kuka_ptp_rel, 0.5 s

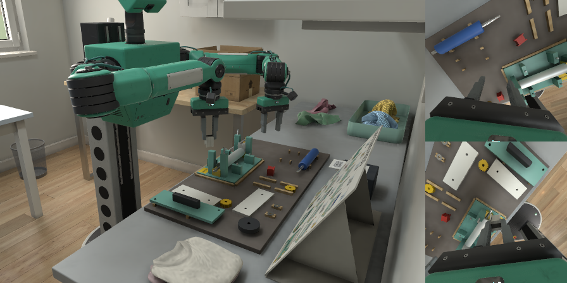R joints 98 41 -90 121 -82 92 -54, 471 -140 181, 0 -1 -100, -72 -70 1, 22. L joints 89 35 -86 102 90 -94 31, 575 132 145, -1 0 -100, -58 -81 1, 51. Torso joints 555. Base. Camera 998 -1008 546, -48 80 -36, 86 51 1

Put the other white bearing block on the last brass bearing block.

R: PTP_REL {A1 0.18, A2 -5.79, A3 1.87, A4 -3.51, A5 0.99, A6 1.18, A7 -36.95}
R: GRIP(0.0)
L: PTP_REL {A1 -1.25, A2 -3.32, A3 -2.79, A4 -20.09, A5 -1.63, A6 3.81, A7 -55.83}
SET_torso({t1 -3.3})
